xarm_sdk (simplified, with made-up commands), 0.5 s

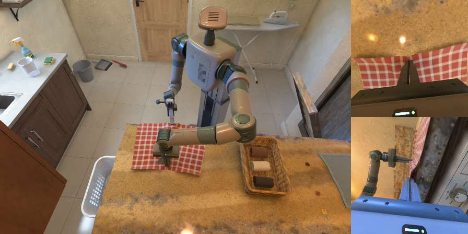R 440 119 20, 54 84 -1, 0 0 -100, 3. L 634 316 15, 0 0 -100, 72 -70 0, 4. Camera 903 728 1013, -40 -50 -77, -77 63 -1
right.set_servo_cartesian([440.4, 118.7, 20.1, -90.3, 0.0, -33.0])
right.set_gripper_position(22)
left.set_servo_cartesian([634.1, 316.2, 14.8, -179.9, -0.2, 45.8])
left.set_gripper_position(28)

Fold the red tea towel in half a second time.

right.set_servo_cartesian([487.7, 98.1, 105.7, -90.3, 0.0, -33.0])
right.set_gripper_position(41)
left.set_servo_cartesian([688.7, 304.5, 90.0, -186.2, 0.2, 45.8])
left.set_gripper_position(42)
